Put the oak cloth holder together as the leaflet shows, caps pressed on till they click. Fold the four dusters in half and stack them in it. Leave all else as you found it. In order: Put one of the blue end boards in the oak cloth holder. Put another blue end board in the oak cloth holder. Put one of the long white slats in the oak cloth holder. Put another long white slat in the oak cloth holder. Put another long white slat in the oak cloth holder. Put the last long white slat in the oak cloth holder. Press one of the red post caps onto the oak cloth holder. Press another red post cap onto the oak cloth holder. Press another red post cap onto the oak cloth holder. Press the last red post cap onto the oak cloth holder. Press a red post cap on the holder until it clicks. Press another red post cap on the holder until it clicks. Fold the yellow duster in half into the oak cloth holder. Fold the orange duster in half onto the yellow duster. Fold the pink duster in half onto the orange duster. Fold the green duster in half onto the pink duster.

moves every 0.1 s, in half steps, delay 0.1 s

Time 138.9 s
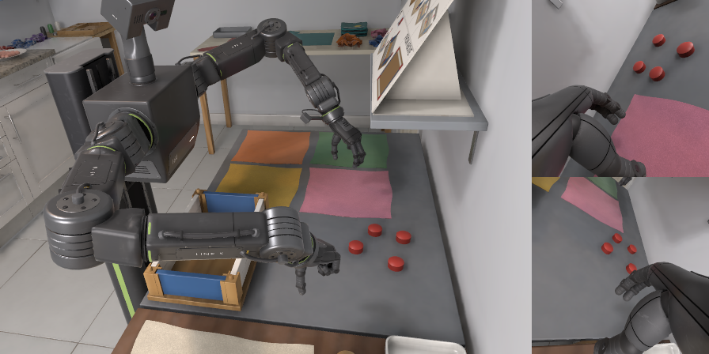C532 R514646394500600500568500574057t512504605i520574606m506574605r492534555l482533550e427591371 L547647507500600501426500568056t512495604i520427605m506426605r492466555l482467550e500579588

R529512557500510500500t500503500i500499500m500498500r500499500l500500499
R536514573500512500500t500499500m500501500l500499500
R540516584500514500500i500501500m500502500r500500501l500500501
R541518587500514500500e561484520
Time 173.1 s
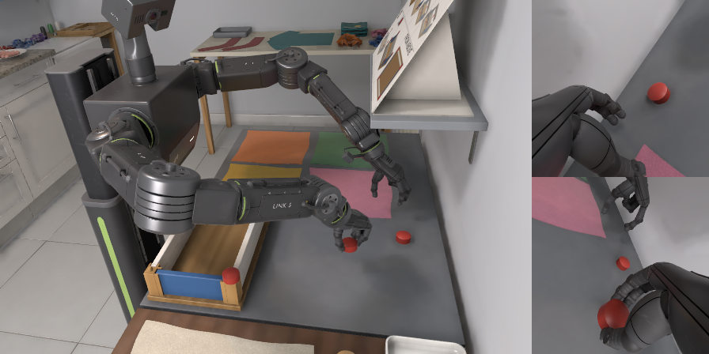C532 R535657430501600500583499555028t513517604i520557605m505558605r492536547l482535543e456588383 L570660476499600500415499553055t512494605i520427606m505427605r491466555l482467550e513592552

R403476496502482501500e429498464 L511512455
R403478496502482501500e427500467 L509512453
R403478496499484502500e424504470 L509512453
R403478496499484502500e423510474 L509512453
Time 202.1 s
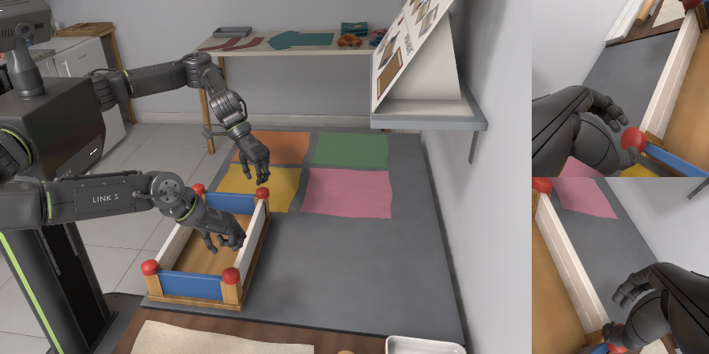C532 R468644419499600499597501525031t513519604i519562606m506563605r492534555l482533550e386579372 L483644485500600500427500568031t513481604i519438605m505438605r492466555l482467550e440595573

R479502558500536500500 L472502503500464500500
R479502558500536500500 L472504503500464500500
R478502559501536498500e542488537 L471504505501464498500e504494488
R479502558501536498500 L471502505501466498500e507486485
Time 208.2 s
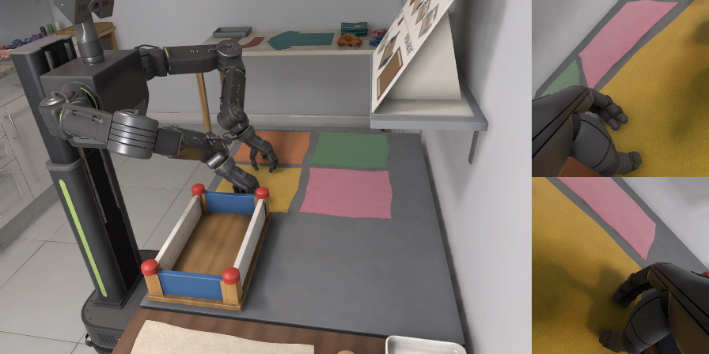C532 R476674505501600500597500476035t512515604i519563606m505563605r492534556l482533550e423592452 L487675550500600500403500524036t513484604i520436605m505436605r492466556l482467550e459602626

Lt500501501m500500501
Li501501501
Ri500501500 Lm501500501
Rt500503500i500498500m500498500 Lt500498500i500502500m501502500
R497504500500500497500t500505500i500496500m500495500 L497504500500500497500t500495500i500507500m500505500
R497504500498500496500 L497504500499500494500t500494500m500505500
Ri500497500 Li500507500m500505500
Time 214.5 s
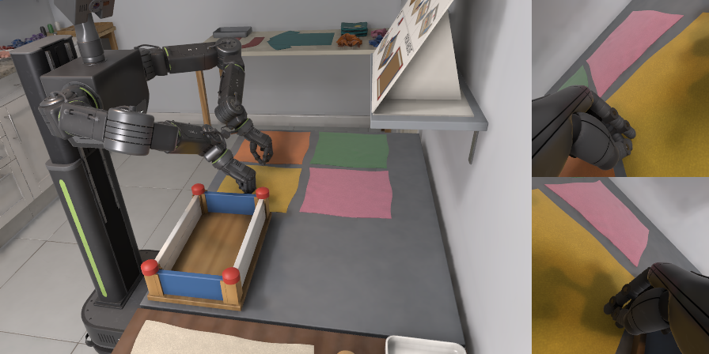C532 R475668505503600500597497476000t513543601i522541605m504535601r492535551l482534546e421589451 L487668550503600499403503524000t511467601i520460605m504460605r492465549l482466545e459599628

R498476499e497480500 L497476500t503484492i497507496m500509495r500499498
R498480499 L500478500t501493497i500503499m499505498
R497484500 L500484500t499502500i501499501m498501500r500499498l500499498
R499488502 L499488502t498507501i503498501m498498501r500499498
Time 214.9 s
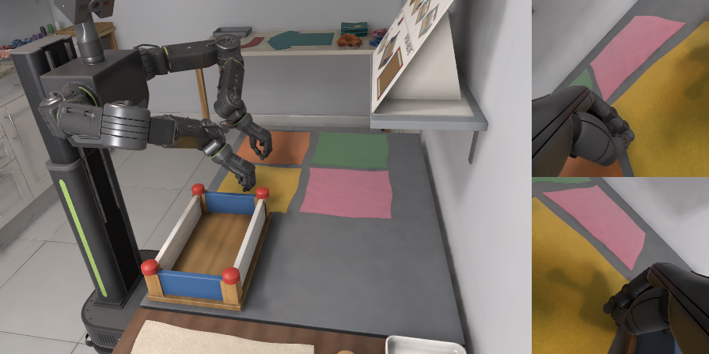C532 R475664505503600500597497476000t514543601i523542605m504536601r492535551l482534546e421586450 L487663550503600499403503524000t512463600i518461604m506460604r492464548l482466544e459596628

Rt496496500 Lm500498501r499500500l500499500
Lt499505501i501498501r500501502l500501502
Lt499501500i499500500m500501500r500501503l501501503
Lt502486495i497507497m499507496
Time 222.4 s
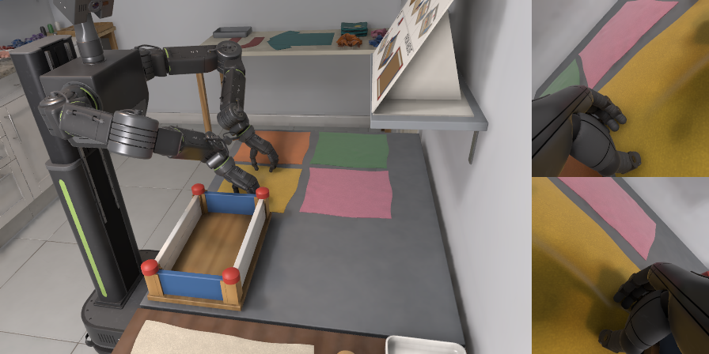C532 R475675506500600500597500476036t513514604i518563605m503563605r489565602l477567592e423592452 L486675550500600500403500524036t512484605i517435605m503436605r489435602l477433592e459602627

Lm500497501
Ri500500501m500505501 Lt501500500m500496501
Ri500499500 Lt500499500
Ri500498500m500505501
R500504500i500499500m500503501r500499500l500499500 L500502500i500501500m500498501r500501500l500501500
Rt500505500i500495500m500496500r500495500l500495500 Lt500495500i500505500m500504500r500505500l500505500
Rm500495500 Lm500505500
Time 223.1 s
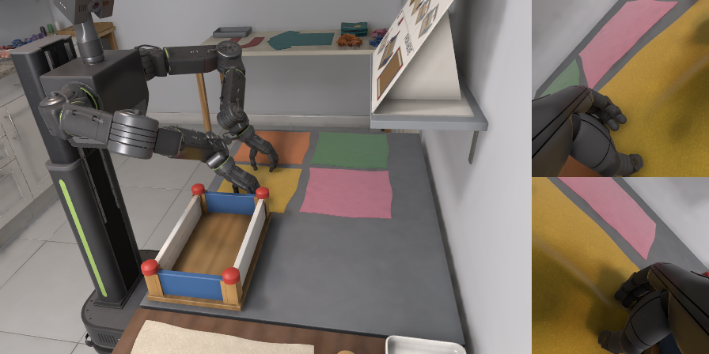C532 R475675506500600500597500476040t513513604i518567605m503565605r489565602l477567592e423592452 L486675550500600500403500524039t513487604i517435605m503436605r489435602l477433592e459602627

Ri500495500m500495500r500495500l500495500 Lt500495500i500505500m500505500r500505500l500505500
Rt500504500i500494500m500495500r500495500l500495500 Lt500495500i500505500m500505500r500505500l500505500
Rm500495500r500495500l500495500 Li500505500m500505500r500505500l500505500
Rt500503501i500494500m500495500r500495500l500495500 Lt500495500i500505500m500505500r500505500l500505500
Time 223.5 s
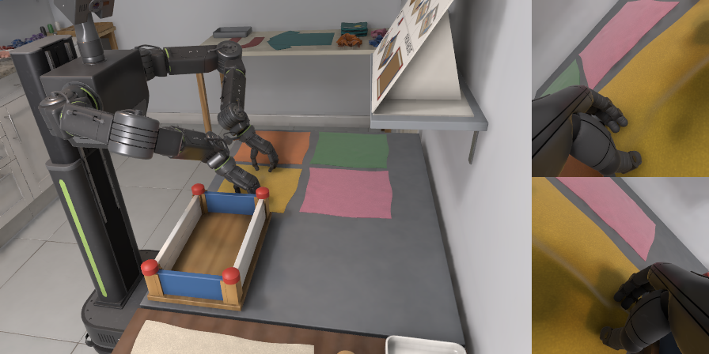C532 R476674505501600500597499476033t513518604i518564606m503562605r489560602l477562592e423592452 L487675550500600500403500524033t513484605i517439605m503438605r490440602l477438592e459602627

R494504501t499503501i500493500m500494500r500495500l500495500 Lt500495500i500506500m500501500r500505500l500505500
Rt499504500i500498499r500495500l500495500 Lt500495500i500506500r500505500l500505500
Rt500506499m500494499r500495500l500495500 Lt500495500i500506500r500505500l501505500
Rt500506499m500494499r500495500l501495500 Lt500494500i500506500r500505500l501505500
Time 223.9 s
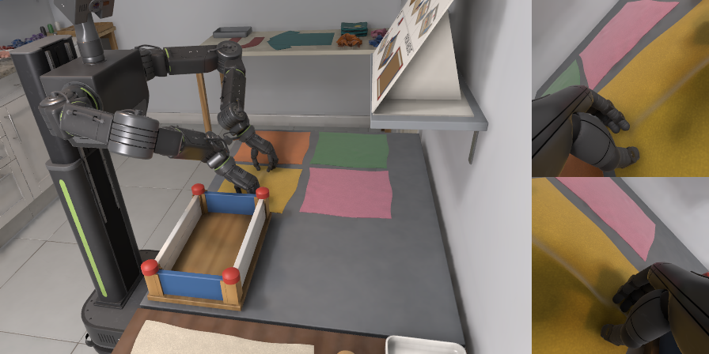C532 R476674506501600500597499476025t513521605i518561606m503557606r489553602l476555592e423592452 L487674550500600500403500524024t513479605i517446606m503439606r490447602l476445592e459602627

Rm500499500r500494500l501495500 L497504500t500494500i500506500r500505500l500505500
Rt500505500r500494500l500495500 Lt500492500i500506500m500501500r500505500l500505500
Rt500505500i500501500m500502500r500494500l500495500 Lt500491499i500507499r500505500l500505500
Rt500505500r500494500l500495500 Lt500496499i500507499r500506500l500505500
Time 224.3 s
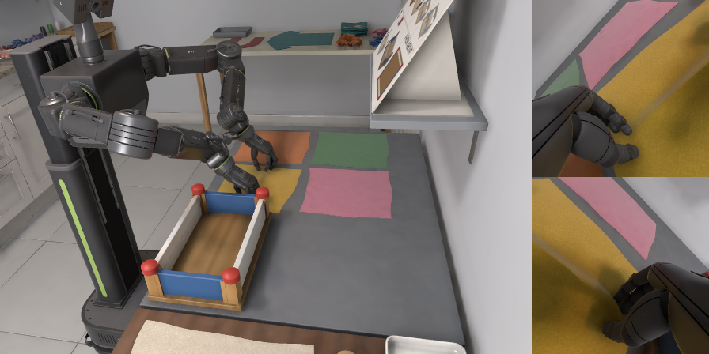C532 R475674506500600500597500476022t513524605i518562605m503555605r489547603l477549592e423592452 L486674550500600500403500524018t513476606i517453606m503439606r489453602l477451592e459602627

Rt500506499r500494500l500495500 Li500506499r500506500l500505500
Rr500494499l500495500 Li500504499r500506500l500505500
Rt501517495i500493499m500496499r500512499l500508500 Lt501486496m500503499r500496500l500497500
Rt503529487i500486497m500493497l501513500 Lt502472490i499509496m500507498
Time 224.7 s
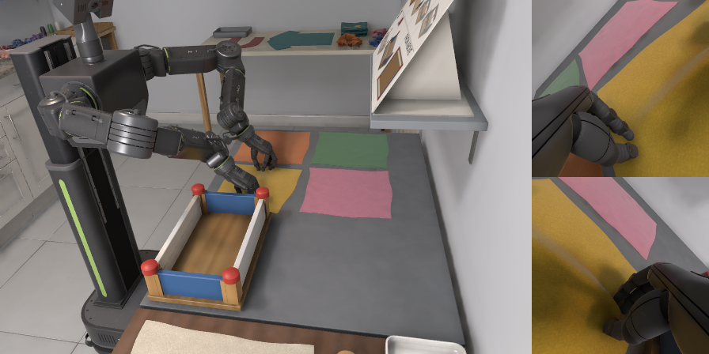C532 R475674506500600500597500476021t513525605i518563605m503555605r489541603l476543592e423592452 L486674550500600500403500524014t513476605i518460605m503439606r489460603l476457592e459602627

Rt505536480i499482495m500490496r501512500 Lt505462481i498514492m500510497
Rt504524485i499484495r501504500l501505500 Lt505468481i498517490m500510497r500498500
Rt503518489m501493498 Lt507473484m500509498r500501500l500501500
Rr500499500 Lt506484490i498513493m500505499
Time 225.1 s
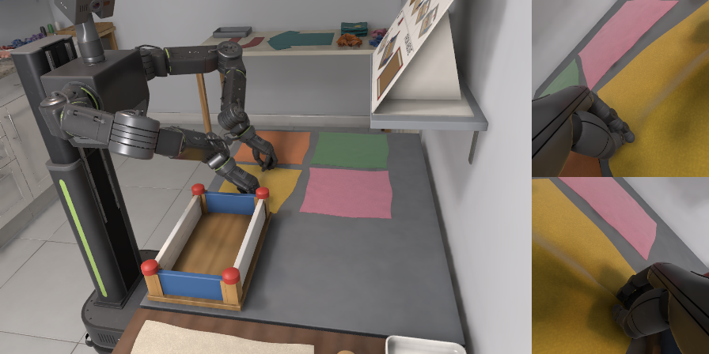C532 R476675506500600500597500476000t514544599i517555604m503551603r490553602l477555592e423592452 L487675550500600500403500524000t510453598i517465603m503446603r489454603l476453592e459603627

Rm501492498l500499500 Lt503514507i501494503m500499502r500503500l501503500
Rt503518489i500486496r500498500 Lt503511507i501496502m500502502r500506500l501506500
Rl500499500 Lt503509506
Rm500491497 Lt503503503m500503501r500505499
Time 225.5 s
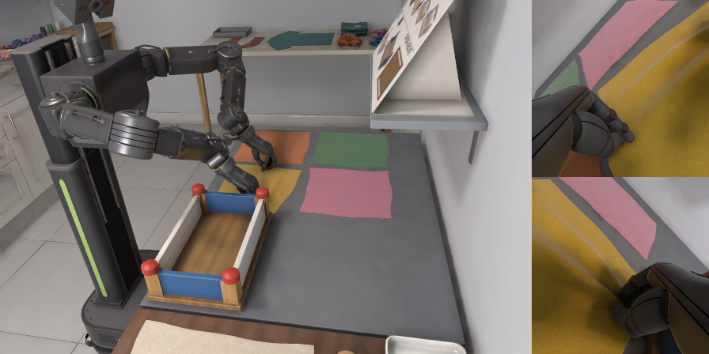C532 R476675506500600500597500476000t514544599i517555604m504552604r490552602l477553592e423592452 L487675550500600500403500524000t509458601i518462604m503447604r489457603l477456592e459602627

Rt503519488i500485495l500499500 Lt504501502m500505500
Lt504501502
R499498502i499485495r500499500 L499498502500500500500t504494498i499502499m500503499r500497500l500497500
L497500500t506481490i498510496m501507497
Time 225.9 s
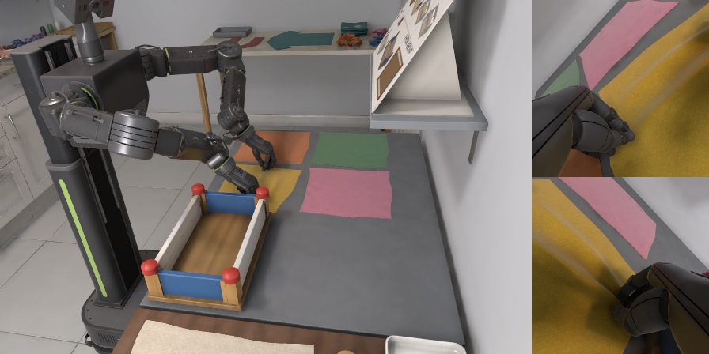C532 R476675505500600500597500476000t515545599i518555604m503551604r490551602l477552592e423592452 L487675550500600500403500524000t509458603i518461604m503448606r489462602l477460592e459602627

Rm501491497l500499500 Lt508468480i497518490m501512495r500499500l500499500
R498500499m501491497 Lm501511495
Rt503519487i500484495 Lt507474483i497516491
Ll500501500
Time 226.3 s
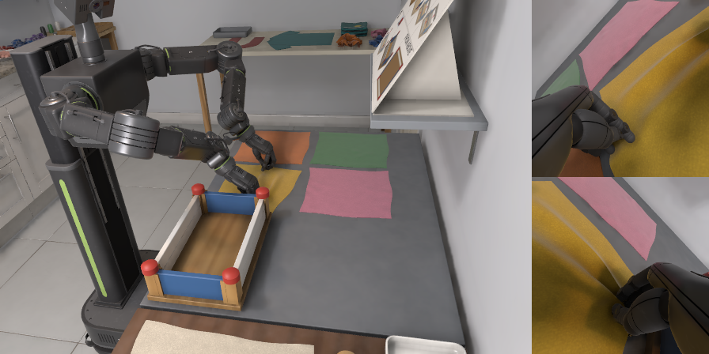C532 R476675506500600500597500476000t514545599i517556604m503550604r490550602l477552592e423592452 L487675550500600500403500524000t510451601i518464603m503448605r489460602l477458592e459602627

R497500500r500499500
Rl500499500
Rt502520487
hold
hold
Ri499483494m500491496
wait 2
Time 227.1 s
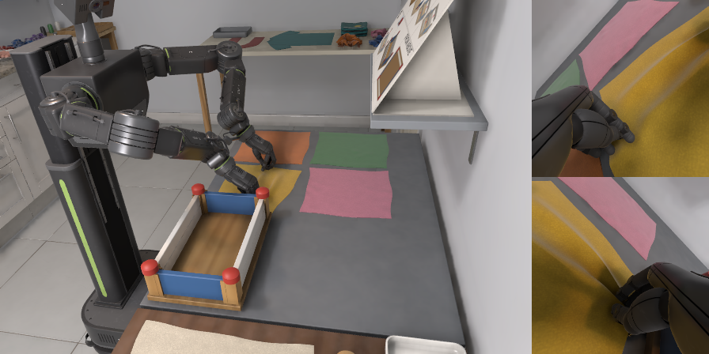C532 R476675506500600500597500476000t515545600i518556605m503549604r490549602l477550592e423592452 L487675550500600500403500524000t509451601i518463604m503448605r489461602l477459592e459602627

hold
Rr500499500
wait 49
R498494499 L500494500
R498490499 L498488499t508476484i498514492r500499501
R497484500 L497480500t505491495i499502499m500502498r499490503l497491502
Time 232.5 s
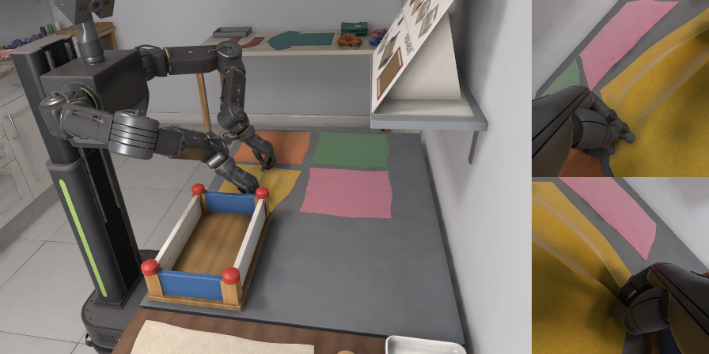C532 R476675506500600500597500476000t515545600i518556605m503548604r490548602l477550592e423592452 L487674550500600500403500524000t509451601i517464603m503448605r489461602l477459592e459602627

R497482500t502520487 L497478500t503521505i501478504m500485501r498477503l498479502
R499478502l500499500 L499476502t502546504i501459502m500473500r498466501l499464498
R500478500 L499478502t502545504i501464502r500472499l501469496
R500476500i499482494m501493497 L499480502t502537500i500474499m500483499r502483498l502481496
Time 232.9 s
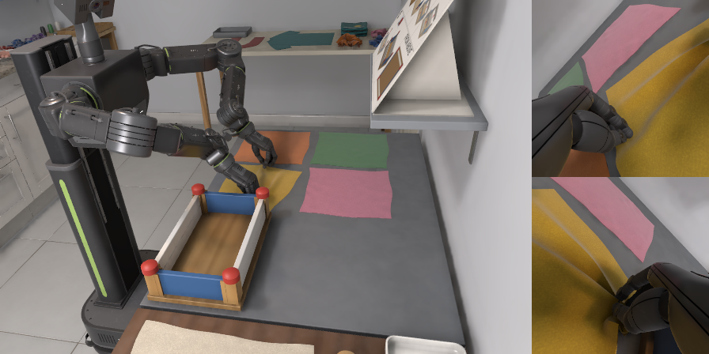C532 R475672506500600500597500476000t515546599i518556605m503547604r490548602l477550592e422591452 L487671550500600500403500524011t510465604i518447607m503436606r487440605l474440594e459601627

R497476500 L498486499i499489498r502489498l502493498
R497476500 L498490499l501497499
R497478500 Ll501498499
R500480500
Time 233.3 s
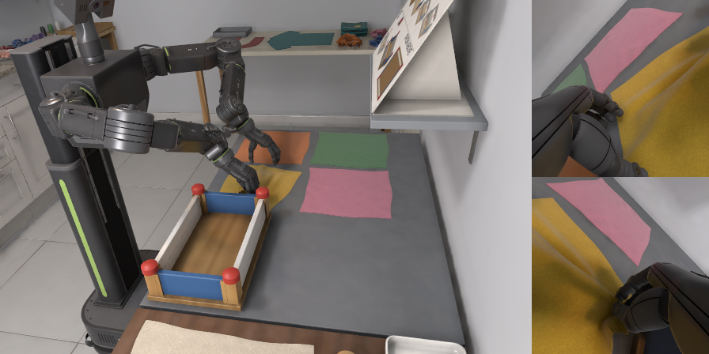C532 R475668506500600500597500476000t515547600i518556605m503546604r490548602l477550592e422588451 L487668550500600500403500524068t512501605i518420605m503420605r489420603l476420590e459599628

R499484502r500499500
hold
R497494500
hold
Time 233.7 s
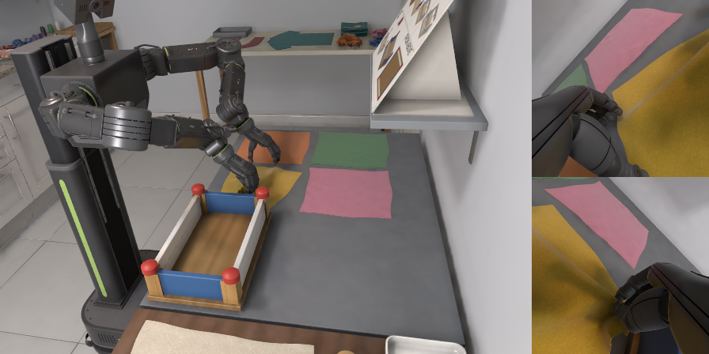C532 R475665506500600500597500476000t515547600i518556605m503546604r490547602l477549592e421587451 L487668550500600500403500524070t512502604i517420605m503419605r489419603l477420590e459599628

hold
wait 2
L497504497t501503500i500497500m500497500r500497499l500496498
L497508495
L496516489500500497500
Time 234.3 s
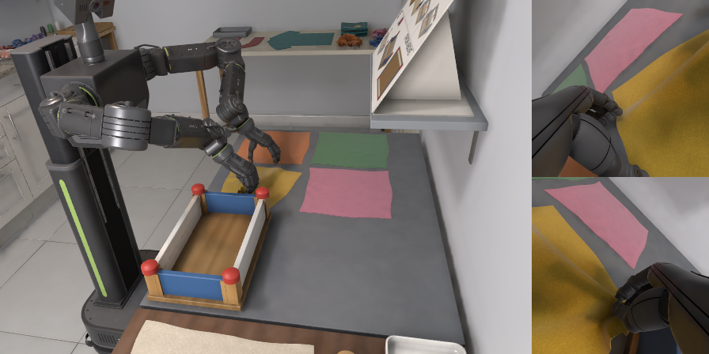C532 R475665506500600500597500476000t515547600i518556605m503546604r490547602l477549592e421587451 L487668550500600500403500524071t512503604i517419605m503419605r489418602l477419589e459599628

L496520486t500501500
L497520488500502497500
L498518490498502499500
L498514496
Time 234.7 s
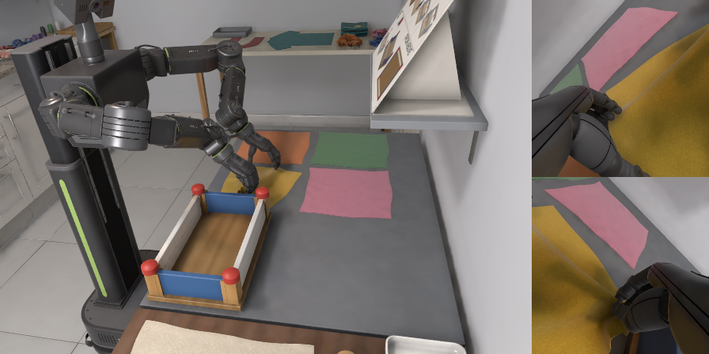C532 R475665506500600500597500476000t515547600i518556605m503546604r490547602l477549592e421587451 L486672548501600500403501525076t513505604i517416605m503417605r489416602l477417588e460602625

L498512499e501506496
Re502494504 L497510500e501502493
L497510500
hold
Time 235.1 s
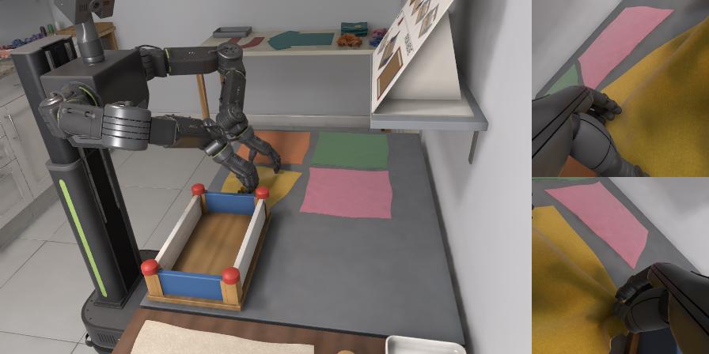C532 R475665506500600500597500476000t515547600i518556605m503546604r490547602l477549592e421586451 L486674547501600499403502525076t513505604i517417605m503417605r489416602l477417588e460603624

L499504502
hold
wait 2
Lt500494500i500505500m500505500r500506500l500505502
hold
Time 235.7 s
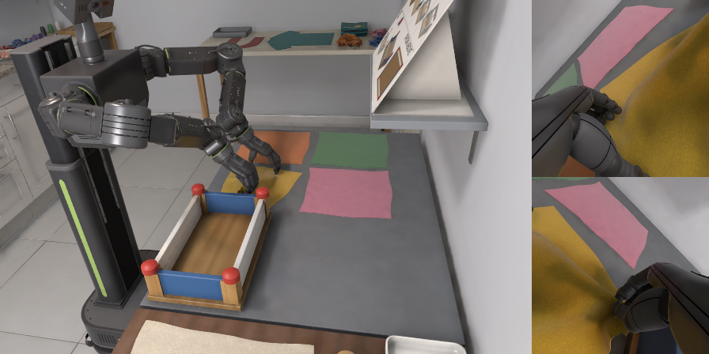C532 R475665506500600500597500476000t515547600i518556605m503546604r490547602l477549592e421586451 L486675547502600499403502525076t513506604i517417605m503417605r489416602l477417588e460603624

Lt500493500i500505500m500505500r500506500l500505502
Lt500492500i500505500m500506500r500506500l499505501
Lt500492500i500505500r500506500l499505500
Lt500497500i500505500m500506500r500506500
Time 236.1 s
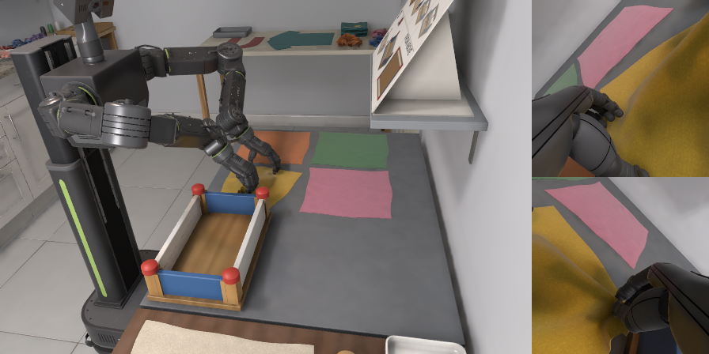C532 R475664506500600500597500476000t515547600i518556605m503546604r490547602l477549592e421586451 L486675547502600499403502525067t513501604i517424605m503419605r489424602l477427592e460603624

Li500505500m500506500r500506500
Li500505500r500506500l500503499
Li500505500m500506500r500505500l500505500
Li500505500r500505500l500506500
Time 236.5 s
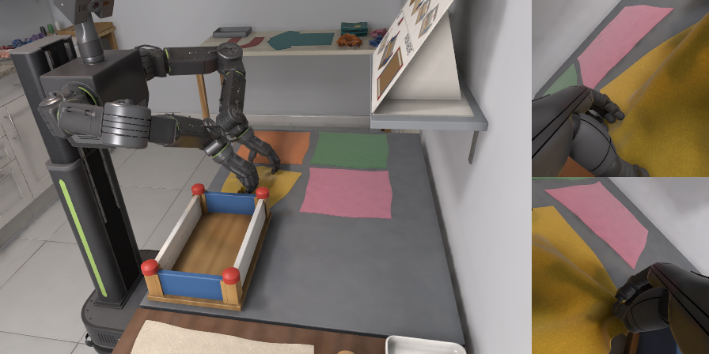C532 R475665506500600500597500476000t515547600i518556605m503546604r490547602l477549592e421586451 L486675547501600499403502525063t513501604i517429605m503423605r489432602l477431591e460603624

Li500505500m500505500r500505500l500506500
Li500505500m500505500r500505500l500506500
Li500505500m500505500r500504500l500506500
L497504500m500505501r500504500l500505500
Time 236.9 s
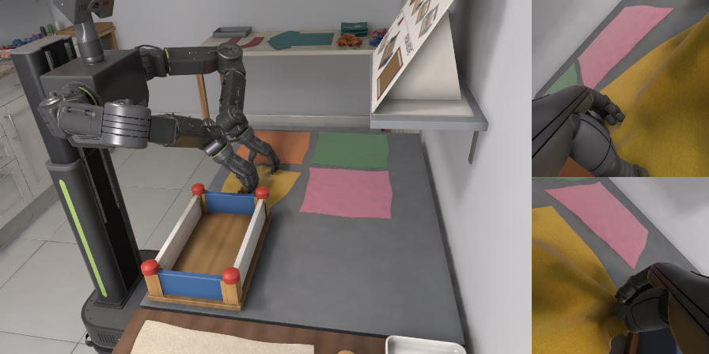C532 R475665506500600500597500476000t515547600i518556605m503546604r490547602l477549592e421586451 L486675547502600499403502525059t513501604i517432605m503426605r489437602l477439591e460603624

Li500505500m500505501r500504500l500505500
Lm500505500r500504500l500505500
Li500505500r500504500l500505500
Li500505500r500504500l500505500
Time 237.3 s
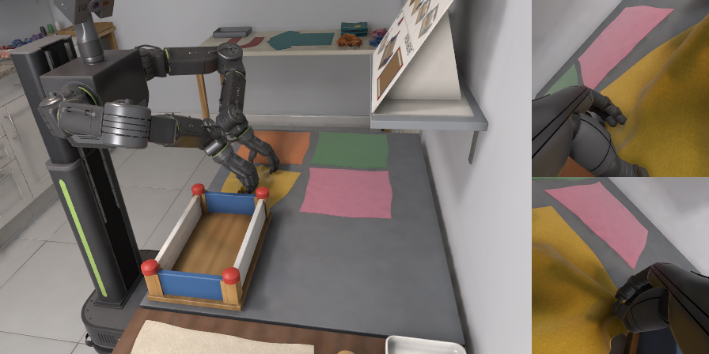C532 R475665506500600500597500476000t515547600i518556605m503546604r490547602l477549592e421586451 L487675547502600499403502525056t513500604i517436605m503428605r489442602l477445591e460603624

Li500505500m501500500r500504500l500505500
Li500506500m500499500r500504500l500505500
Lr500504500l500505500
Lt500492501i500504499m500502500r500493500l500495501
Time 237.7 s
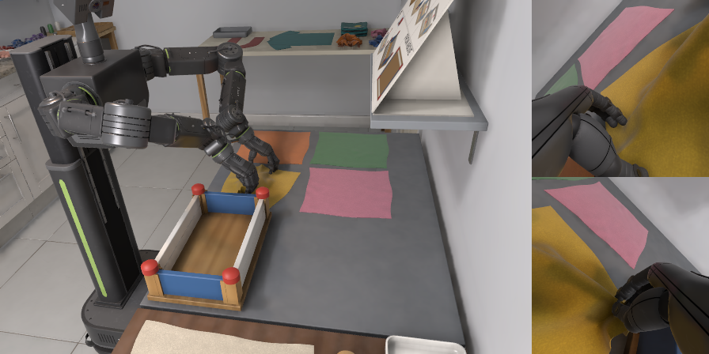C532 R475665506500600500597500476000t515547600i518556605m503546604r490547602l477549592e421586451 L487675547502600499403502525054t513500604i517437606m503430605r489447602l476451592e460603624

Lt501480500i500510498m500505500r500493500l501486500
Lt502469497i500516496m500509499
Lt502466495i500516496m500509499l501492499
Lt503467493i500512496m500510498r500503500l500501500
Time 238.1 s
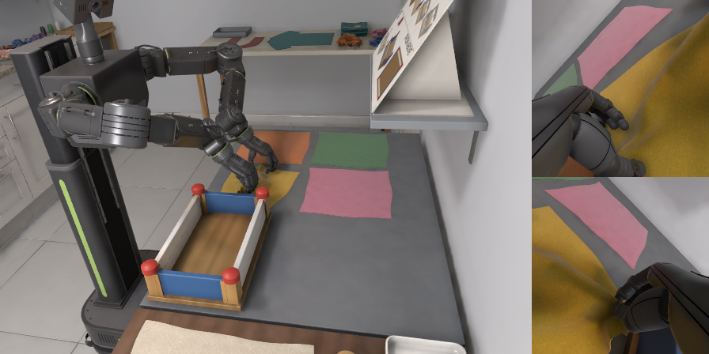C532 R475664506500600500597500476000t515547600i518556605m503546604r490547602l477549592e421586451 L486675547501600499403501525035t512489605i517448603m503435605r489441602l477439592e460603624

Lt502475492i500512497m500511498r500509500l500509500
Lt501486495i500510498m500511499r500510500l500511500
Li499511498m500509499r500509500l500509500
Lt501486494i499512496m500507499r500507500l500507500
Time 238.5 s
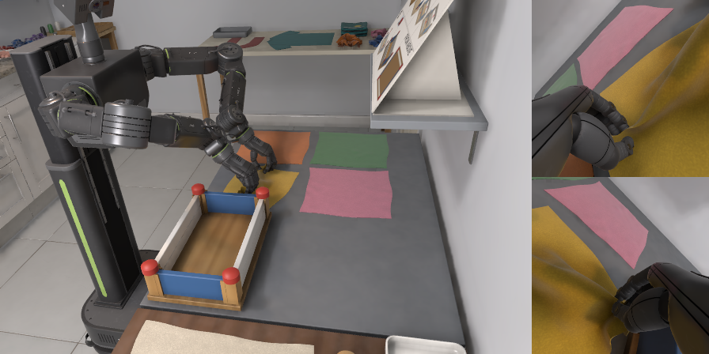C532 R475665506500600500597500476000t515547600i518556605m503546604r490547602l477549592e421586451 L486675547502600499403502525004t514468601i518455603m503447603r489449602l477448592e460603624

Lt501485493i499514495m500506499r500506500l500506500
Lt502484493i499515495m501505500r500506500l500505500
Lt502483492i499515494m501505499l500504500
Lt503481492i501516494m501506499r500504500l500504500
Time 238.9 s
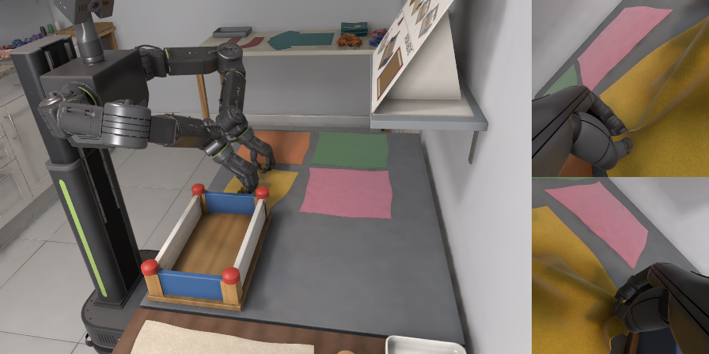C532 R475665505500600500597500476000t515547600i518556605m503546604r490547602l477549592e421586451 L486675547502600499403502525000t512468602i515458604m503453603r489456602l476455592e460603624

Lt503479491i500516493m500506498r500504500l500504500
Li499516493
Lt502478490i498517492m500507498r501504500l501503500
Lt502477489
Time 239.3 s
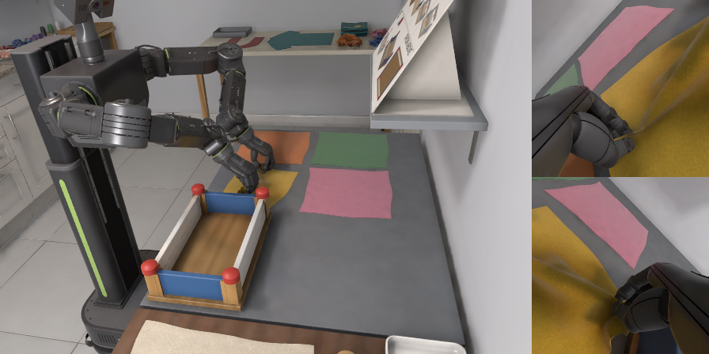C532 R475665506500600500597500476000t515547600i518556605m503546604r490547602l477549592e421586451 L487675547502600499403502525000t514469603i518459605m504455603r489459603l476459592e460603624

Li498517491
Lt503475489i498517491m500507498
hold
Lm500506497
Lt503475488m500507497
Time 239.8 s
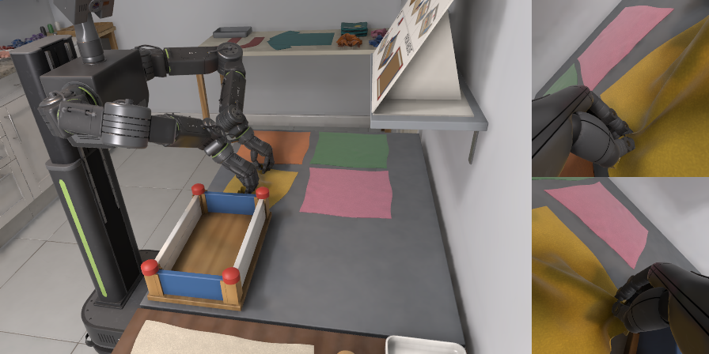C532 R475664506500600500597500476000t515547600i518556605m503546604r490547602l477549592e421586451 L486675547502600499403502525000t514468603i518459605m503457604r490462603l477460592e460603624

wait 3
Lt502475488
hold
R503502500
R506506499 L499502502
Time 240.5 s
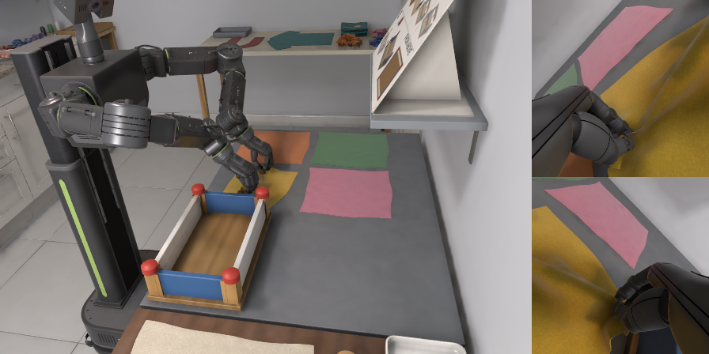C532 R475665506500600500597500476000t515547600i518556605m503546604r490547602l477549592e421586451 L486675547502600499403502525000t514468603i518458605m502458604r490462603l477460592e460603624

R508512499
R510516498 L500500500
R511520499 L500498500
R511522499 L502496501
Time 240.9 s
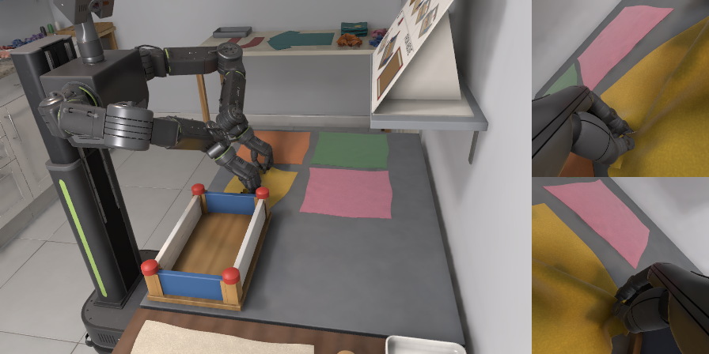C532 R477667505500600500597500476000t515547600i518556605m503546604r490547602l477549592e422587452 L486675547502600499403502525000t514467603i518458605m502459604r490462603l477460592e460603624

R511520499500498500500
R508516499 L500494500t503475487
R507512501
R504508501
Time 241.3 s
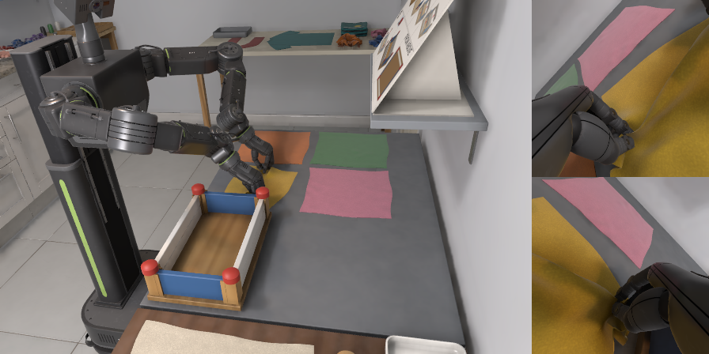C532 R479671505500600500597500477000t515547599i518556605m503546604r490547602l477549592e423590452 L487674547502600499403502525000t514467603i518458605m503459604r490462603l477460592e460603624

R503504500 L499498502
hold
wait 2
Rt502517488i499483494m501495497r500501500l500501500 Lt502478489i497517492m501504498r499498500l499498500
Rt500501498i499492498m501503500r499508501l499507501 Lt501491496i499504498m501494501r499493500l497491502
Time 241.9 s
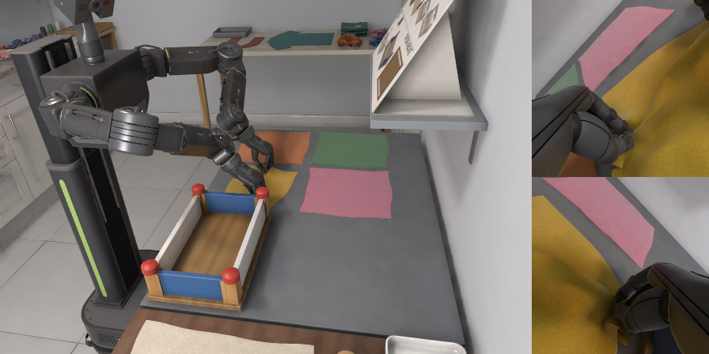C532 R480672505500600500597500477000t515547599i518556605m503546604r490547602l477549592e423591453 L487674547502600499403502525000t514467603i518458605m503459604r490462603l477460592e460603625

Rt498477504i500505500m501515501r500515501l498514501 Lt499512501i500484501m500480502r498479502l497478502
Rt497465505i500511500m500520501r500518500l500515500 Lt499522501i500477500m500476501r499473500l500474500
Rt497462504i500513500m500521501l500511499 Lt499525501i499477499m501481500r500478500
Rt499478502m500511501r500508499l501508499 Lt500516501i499484499m501488500r502489498
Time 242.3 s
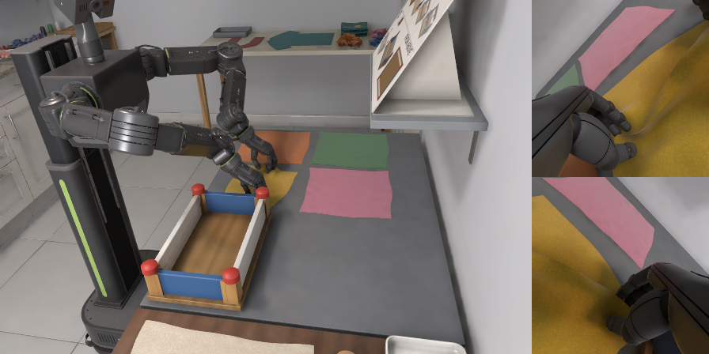C532 R480672505500600500597500477025t513524604i518562605m503561605r490563603l476563593e423591453 L487674547502600499403502525026t513479604i518442606m503440606r488440604l475438594e460603625

Rt500493500i500503500m500504500l501505499 Lt500506500i499493499m500495500r501495499l502495499
Li500498500m500498500l501497499
Rm500499500 Lt500499500r500498500
hold
hold
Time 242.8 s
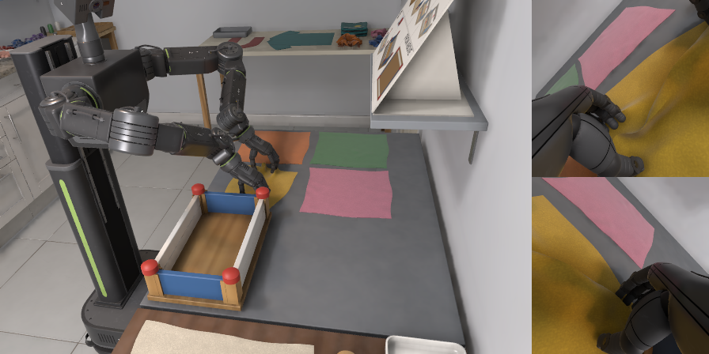C532 R480672505500600500597500477044t513511604i518568605m503568605r489568602l477570592e423591453 L487674547502600499403502525045t513489604i518432605m503433605r489432602l477430592e460603625

hold
R497490500 L497490500
R499480502 L498480499
R497466503 L498468499501500498500
R495458503e494470498 L497460500
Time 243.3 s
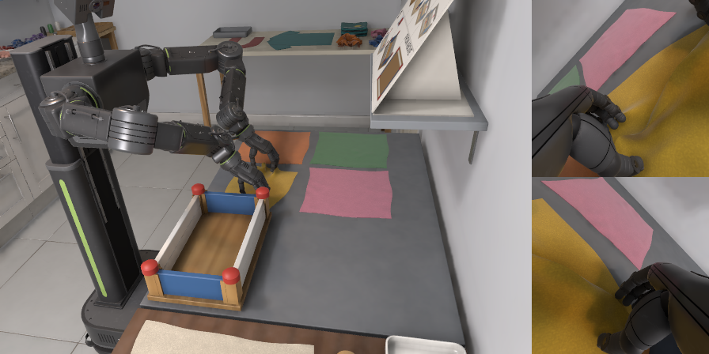C532 R480669505500600500597500477044t513511604i518568605m503568605r489568602l477570592e423590453 L487672547502600499403502525044t513489604i518432605m504433605r489432602l477430592e460602625

R488458506 L493456502
R478462508500500497500 L486458502
R467472509500498497500 L476464504500498500500e500476503
R457482512500496497500 L467474506500496500500e500468497
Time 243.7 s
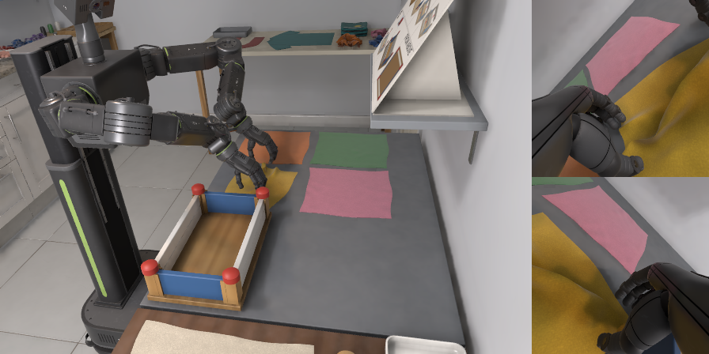C532 R478663506500600500597500477044t513511604i518568605m503568605r489568602l477570592e422585452 L486665547502600500403502525044t513489604i518432605m504433605r489432602l477430592e460598626

R452490512500496497500 L461480510501494498500e501460496
R452494512 L457484512501494498500e501460493
R456494511500498497500 L460486511e499466494
R461494510 L466490511500496500500e499474492
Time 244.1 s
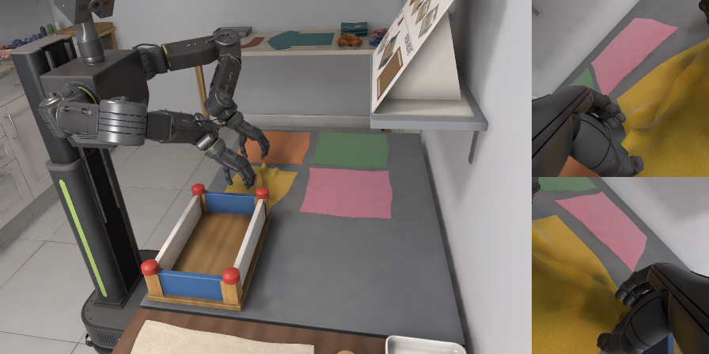C532 R470660508503600500598497479044t513511604i518568605m503568605r489568602l477570592e420584450 L479661549503600500402503522044t513489604i518432605m504433605r489432602l477430592e460592626

R471496507498498499500 L474494507e499478494
R479496507 L481494505500498500500e499480494
hold
R493498502
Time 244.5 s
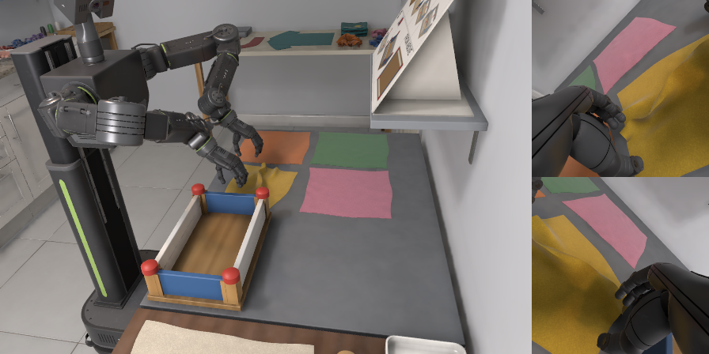C532 R465660509504600499598496480044t513511604i518568605m503568605r489568602l477570592e419584449 L475660550504600500402503520044t513489604i518432605m504433605r489432602l477430592e459588625

L497498500
hold
hold
R493508502 L495508503
R488520503500502497500 L489520507500500497500
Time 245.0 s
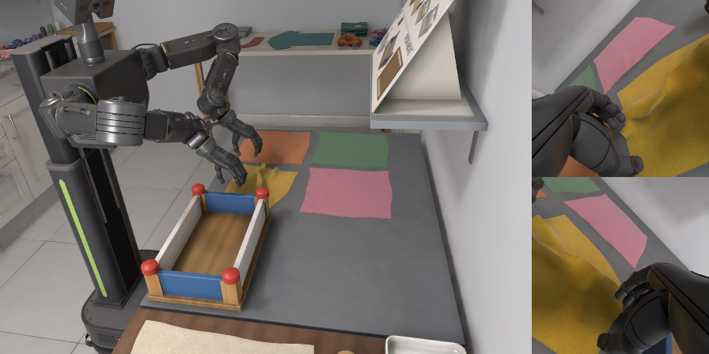C532 R465660510504600499598496480044t513511604i518568605m503568605r489568602l477570592e419584449 L474660550503600500402503520044t513489604i518432605m504433605r489432602l477430592e459587625

R479534504500506497500 L484534513498498496500
R473544504500508497500 L482544516
R471548505500508497500e517536514 L479548517498500496500e500532503
R471548505498508496500 L479548517498500496500e502532504
